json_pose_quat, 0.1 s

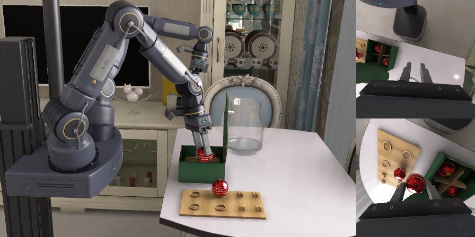R 472 -46 892, 24 -8 -97, -42 89 -18, 54. L 421 347 1012, -21 -22 -95, -17 97 -18, 24. Base. Camera 451 -1414 1413, -5 96 -29, 100 5 1
{"right": {"position": [0.472, -0.046, 0.892], "rotation": [0.108, -0.228, 0.965, -0.067], "gripper": 0.054}, "left": {"position": [0.421, 0.347, 1.012], "rotation": [0.115, 0.074, -0.985, 0.102], "gripper": 0.024}, "base": [0.000, 0.000, 0.000]}

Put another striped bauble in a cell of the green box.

{"right": {"position": [0.486, -0.005, 0.887], "rotation": [0.112, -0.299, 0.946, -0.059], "gripper": 0.050}}
